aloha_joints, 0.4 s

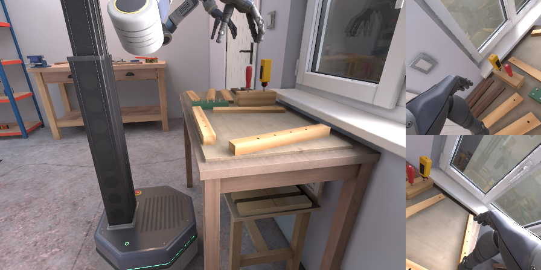R joints 76 50 -76 134 40 -97 35, 388 -236 1082, 0 0 -100, 100 0 0, 96, tips 15 -12 123, 21 106 124, 4 106 125, -13 107 122, -28 104 102. L joints 70 56 -58 109 59 -89 3, 473 309 1107, 0 0 -100, -97 26 0, 96, tips 15 12 123, 21 -106 124, 4 -106 125, -13 -107 122, -28 -104 102. Torso joints 686. Base. Camera 174 -923 1065, 13 91 -39, 99 -15 -2
[1.230, 0.979, -1.020, 1.894, 1.029, -1.554, 0.049, 1.00, 0.015, 0.012, 0.123, 0.021, -0.106, 0.124, 0.004, -0.106, 0.125, -0.013, -0.107, 0.122, -0.028, -0.104, 0.102, 1.324, 0.867, -1.324, 2.341, 0.702, -1.693, 0.617, 1.00, 0.015, -0.012, 0.123, 0.021, 0.106, 0.124, 0.004, 0.106, 0.125, -0.013, 0.107, 0.122, -0.028, 0.104, 0.102, 0.686, 0.000, 0.000, 0.000]

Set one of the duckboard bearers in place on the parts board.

[1.223, 0.993, -1.010, 1.891, 1.039, -1.562, 0.055, 1.00, 0.015, 0.012, 0.123, 0.021, -0.106, 0.124, 0.004, -0.106, 0.125, -0.013, -0.107, 0.122, -0.028, -0.104, 0.102, 1.307, 0.882, -1.299, 2.340, 0.722, -1.706, 0.626, 1.00, 0.015, -0.012, 0.123, 0.021, 0.106, 0.124, 0.004, 0.106, 0.125, -0.013, 0.107, 0.122, -0.028, 0.104, 0.102, 0.670, 0.000, 0.000, 0.000]
